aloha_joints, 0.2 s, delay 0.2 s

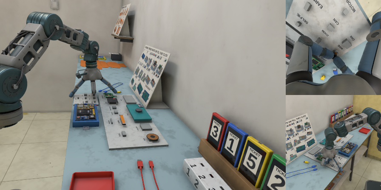R joints 35 -69 40 75 11 61 -45, 619 144 10, 10 -4 -99, 36 93 0, 6, tips 0 -12 128, 119 0 142, 0 13 128, -119 0 142. Torso joints 430. Camera 178 -834 389, 60 74 -31, 80 -60 11
[0.613, -1.204, 0.696, 1.316, 0.184, 1.062, -0.778, 0.04, 0.000, -0.012, 0.128, 0.119, 0.000, 0.142, 0.000, 0.013, 0.128, -0.119, 0.000, 0.142, 0.430]

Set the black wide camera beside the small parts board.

[0.613, -1.204, 0.699, 1.317, 0.182, 1.058, -0.776, 0.06, 0.000, -0.015, 0.128, 0.119, 0.000, 0.143, 0.000, 0.016, 0.128, -0.119, 0.000, 0.142, 0.430]
